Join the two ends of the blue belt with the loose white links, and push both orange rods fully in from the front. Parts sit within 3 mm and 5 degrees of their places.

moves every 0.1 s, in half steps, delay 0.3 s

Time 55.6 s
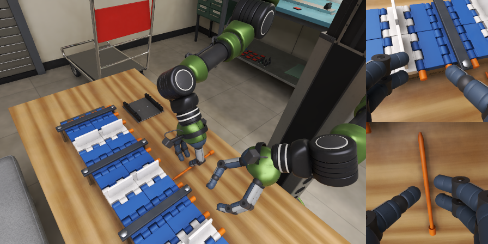C543 R516634355501600501436500577022t500480646i512519647m488519647e560557430 L530616316429564472463500593040t500529646i512472646m488472647e643567369

R512498511
hold
R503498502
hold
hold
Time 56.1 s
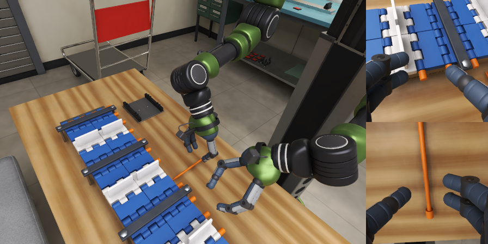C543 R523634361500600500435500576035t500473646i512526647m488526647e568562438 L530616316429564472463500593040t500529646i512472646m488472647e643567369

R503514502t500505500i500494500m500494500
R502526501
R502538501497500500500t500505500i500494500m500494500
R502538501t500505500i500494500m500494500
R502534504t500505500i500494500m500494500
R502528504t500505500i500494500m500494500
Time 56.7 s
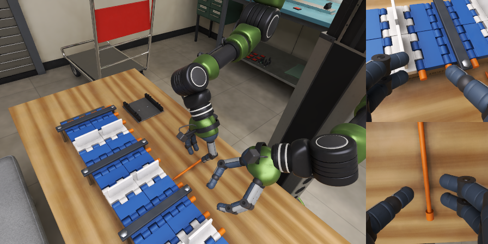C543 R523636361500600501435500576027t500477646i512521647m488521647e568562438 L530616316429564472463500593040t500529646i512472646m488472647e643567369

R500520503t500505500i500494500m500494500
R502514501t500505500i500494500m500494500
Rt500505500i500494500m500494500
Rt500505500i500493500m500494500
R502500501t500505500i500493499m500494499
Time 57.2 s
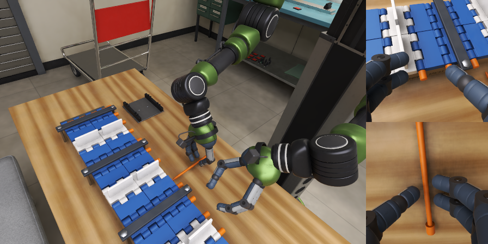C543 R523642361500600499435500576012t500484646i512513647m488513647e567561437 L530616316429564472463500593040t500529646i512472646m488472647e643567369

Rt500505500m500495499
Rt500501499i500498499m500498499
Rt500504498i500496499m500497499
Ri500496498
Rt500505498m500496499
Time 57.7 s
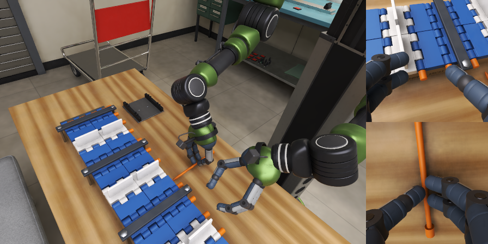C543 R523643361500600499435500576000t500490646i512507647m488507647e567561437 L530616316429564472463500593040t500529646i512472646m488472647e643567369

Ri500496498
hold
R502500504
R513500512
R525500523
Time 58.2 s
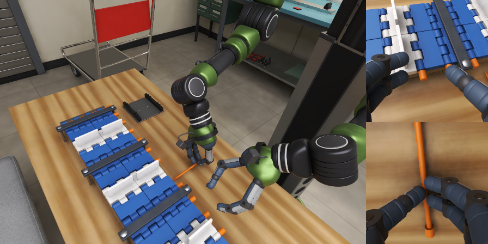C543 R523643361500600499435500576000t500490645i512506647m488506647e567561437 L530616316429564472463500593040t500529646i512472646m488472647e643567369

R542500535
R552500545500502500500
R560500550
R565500554500504500500
R565500554
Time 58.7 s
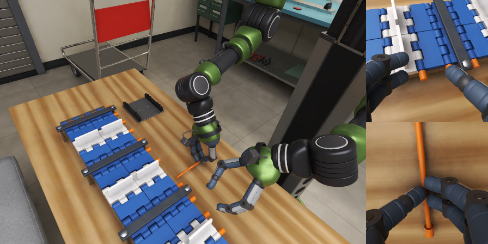C543 R527643364500600499435501576000t500491645i512505646m488506647e570563440 L530616316429564472463500593040t500529646i512472646m488472647e643567369

R563500553
R557502548
R550502543
R540502534
R529500525i500497499
